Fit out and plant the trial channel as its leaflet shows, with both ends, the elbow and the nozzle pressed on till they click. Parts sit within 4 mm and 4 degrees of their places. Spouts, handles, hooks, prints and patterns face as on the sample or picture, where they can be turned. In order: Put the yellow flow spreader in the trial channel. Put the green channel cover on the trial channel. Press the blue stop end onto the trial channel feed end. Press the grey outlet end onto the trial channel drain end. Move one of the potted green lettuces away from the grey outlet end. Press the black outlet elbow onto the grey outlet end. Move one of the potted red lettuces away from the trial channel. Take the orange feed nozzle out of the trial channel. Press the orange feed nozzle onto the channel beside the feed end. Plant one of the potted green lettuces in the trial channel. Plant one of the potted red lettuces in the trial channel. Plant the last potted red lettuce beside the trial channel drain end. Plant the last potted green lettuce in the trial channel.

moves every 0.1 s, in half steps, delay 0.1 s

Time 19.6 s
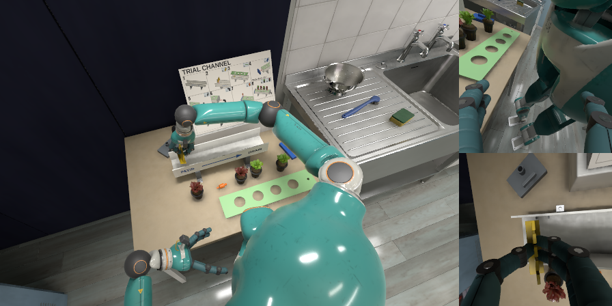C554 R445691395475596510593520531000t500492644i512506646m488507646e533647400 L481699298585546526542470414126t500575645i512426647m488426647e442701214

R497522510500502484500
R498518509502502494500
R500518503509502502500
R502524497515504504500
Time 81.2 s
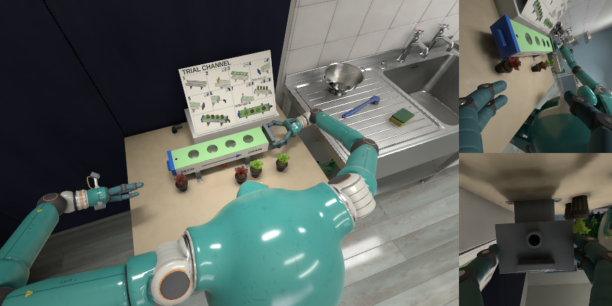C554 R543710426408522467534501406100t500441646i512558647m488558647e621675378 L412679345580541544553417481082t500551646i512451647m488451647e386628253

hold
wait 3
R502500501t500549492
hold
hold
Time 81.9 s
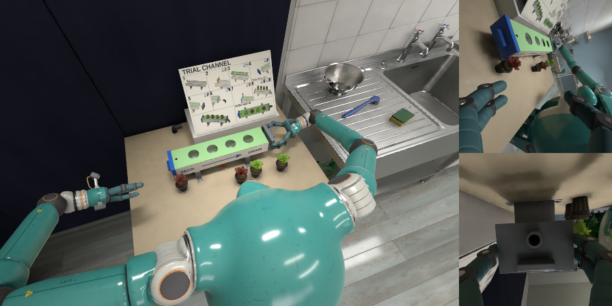C554 R543710427408522467534500406100t500441646i512558647m488558647e620676378 L412679345580541544553417481082t500551646i512451647m488451647e386628253

hold
R491498495
R482498493501502498500
R482500493
R487500494
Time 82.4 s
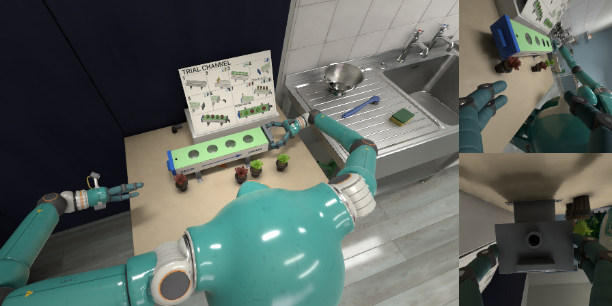C554 R541710426408523468533500406100t500441646i512558647m488558647e620676378 L412679345580541544553417481082t500551646i512451647m488451647e386628253

R488500496
R490500497
hold
hold
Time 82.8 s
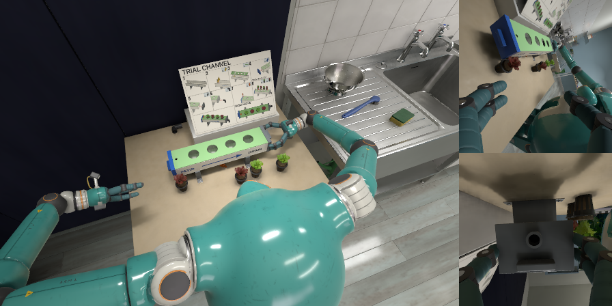C554 R538710425408523468533501406100t500441646i512558647m488558647e620676377 L412678345580541544553417481082t500551646i512451647m488451647e386628253

R499498502
hold
R497500500
R494500501
R491500498
R488500498
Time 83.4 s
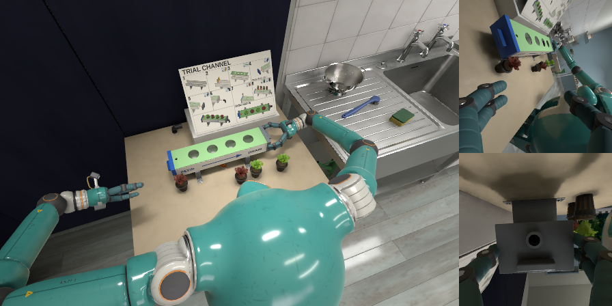C554 R538710425408523468533501406100t500441646i512558647m488558647e620676377 L412678345580541544553417481082t500551646i512451647m488451647e386628253

R488500498
R487500497
R484500495
R479500494
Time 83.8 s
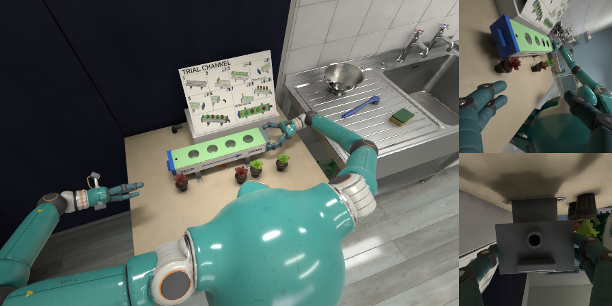C554 R537710424408523468533501405100t500441646i512558647m488559646e620676377 L412678345580541544553417481082t500551646i512451647m488451647e386628253

R476500491
R473500492
R471500492
R468500489
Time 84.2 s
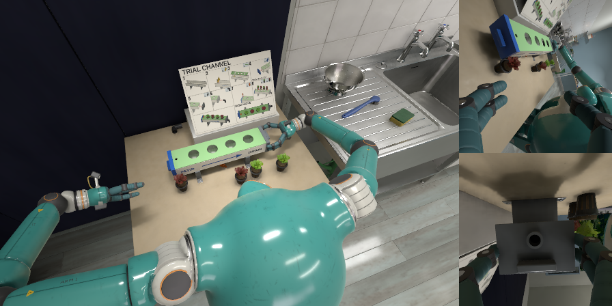C554 R536710424408524469532501405100t500442646i512559646m488559646e620676377 L413678345580541544553417481082t500551646i512451647m488451647e386628253

R463500488
R460500486
R456500485
R453500483
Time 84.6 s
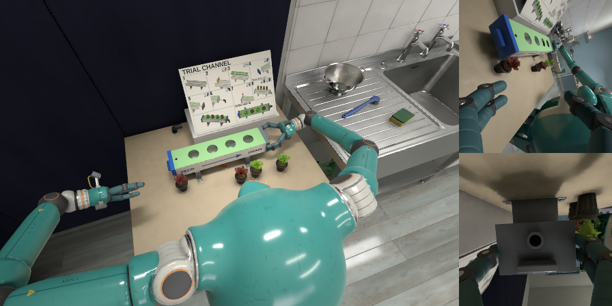C554 R536710424408524469532501405100t500442645i512559646m488559646e620676377 L413678345580541544553417481082t500551646i512451647m488451647e386628253

R494498498500500500500
hold
R490500497500500500500
hold
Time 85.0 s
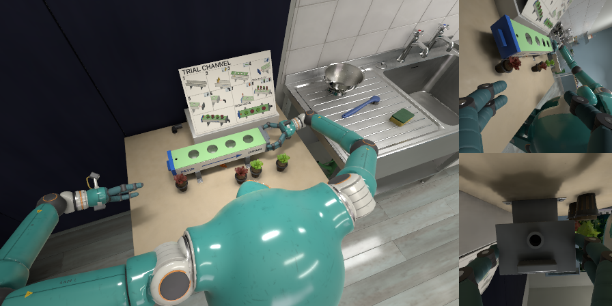C554 R536710424408524469533501405100t500442645i512559646m488559646e620676377 L412679345580541544553417481082t500551646i512451647m488451647e386628253

R488500498
hold
R491500498
R496500499499498502500
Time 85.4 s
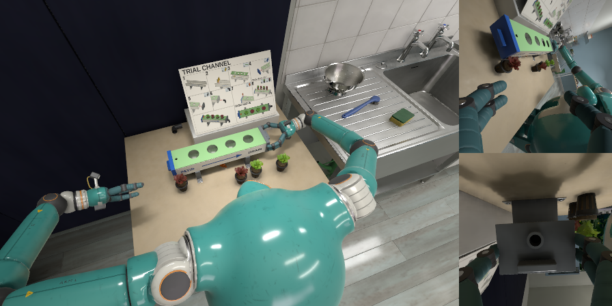C554 R536710424408524468533501405100t500442645i512559646m488559646e620676377 L412678345580541544553417481082t500551646i512451647m488451647e386628253

R497500500
R500500500
R502500501500500500500
hold
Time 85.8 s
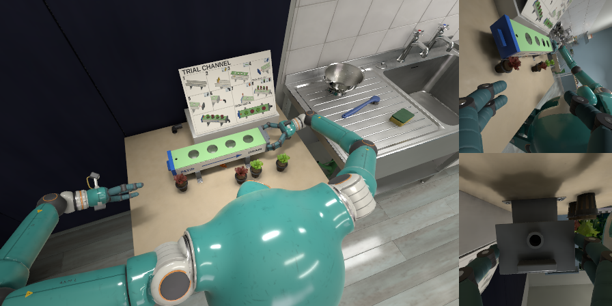C554 R536710424408523468533501406100t500442645i512559646m488559646e620677377 L412679345580541544553417481082t500551646i512451647m488451647e386628253

hold
R502500501t500530499i500474501m500475501
R503500502t500505501i500496501m500496501
Rt500499500i500501500m500501500
Rt500498500i500502500m500502500
Rt500497500i500503500m500503500
R506500502t500493499i500505500m500505500
